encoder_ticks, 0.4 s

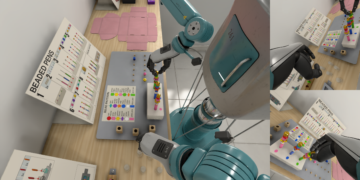R joints 88 13 -104 127 43 -101 120, 360 -14 173, 0 0 -100, 100 -9 0, 6, tips 10 37 124, 24 55 125, 6 60 126. L joints 84 88 -90 130 73 -45 16, 393 311 212, 0 -1 -100, -86 51 0, 13, tips 17 -27 106, 17 -66 107, 6 -44 74. Torso joints 359. Base. Camera 438 398 660, 2 -55 -84, -100 -3 -1
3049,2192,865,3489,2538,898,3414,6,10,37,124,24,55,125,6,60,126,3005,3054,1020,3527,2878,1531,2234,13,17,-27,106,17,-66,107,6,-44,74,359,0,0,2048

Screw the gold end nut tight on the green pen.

3049,2191,866,3488,2540,897,3415,13,11,32,124,24,60,125,6,64,126,3005,3054,1020,3527,2878,1531,2234,13,17,-28,106,17,-66,107,6,-44,73,359,0,0,2048
